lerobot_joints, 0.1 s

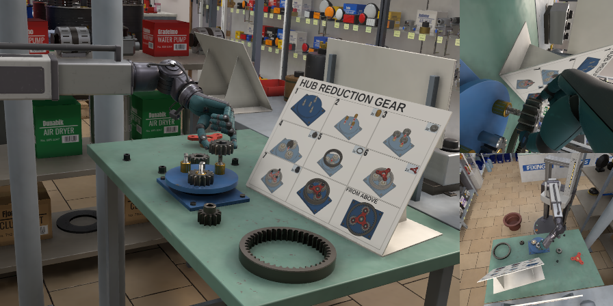R joints -33 89 151 -58 -61 9, 741 243 110, 30 -74 -60, 93 37 0, 26, tips 15 15 122, 15 78 123, 7 33 70, -8 29 64, -18 31 57. Torso joints 606. Base. Camera 982 -986 480, -17 94 -30, 98 19 5
{"j1.pos": -32.6, "j2.pos": 88.8, "j3.pos": 151.1, "j4.pos": -57.6, "j5.pos": -61.1, "j6.pos": 8.6, "grip.pos": 27, "thumb_x.pos": 14.5, "thumb_y.pos": 14.9, "thumb_z.pos": 121.9, "index_x.pos": 14.8, "index_y.pos": 78.0, "index_z.pos": 122.8, "middle_x.pos": 6.7, "middle_y.pos": 32.9, "middle_z.pos": 70.4, "ring_x.pos": -8.3, "ring_y.pos": 29.1, "ring_z.pos": 64.2, "little_x.pos": -17.6, "little_y.pos": 31.0, "little_z.pos": 56.9, "t1.pos": 606.0, "forward.pos": 0.0, "left.pos": 0.0, "turn_left.pos": 0.0}

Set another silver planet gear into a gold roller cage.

{"j1.pos": -32.8, "j2.pos": 88.6, "j3.pos": 151.9, "j4.pos": -58.0, "j5.pos": -61.6, "j6.pos": 9.3, "grip.pos": 12, "thumb_x.pos": 14.9, "thumb_y.pos": 39.8, "thumb_z.pos": 116.0, "index_x.pos": 17.3, "index_y.pos": 54.4, "index_z.pos": 119.0, "middle_x.pos": 6.7, "middle_y.pos": 32.9, "middle_z.pos": 70.2, "ring_x.pos": -8.7, "ring_y.pos": 29.3, "ring_z.pos": 63.0, "little_x.pos": -16.8, "little_y.pos": 31.1, "little_z.pos": 57.3, "t1.pos": 606.0, "forward.pos": -0.2, "left.pos": 0.1, "turn_left.pos": 0.0}
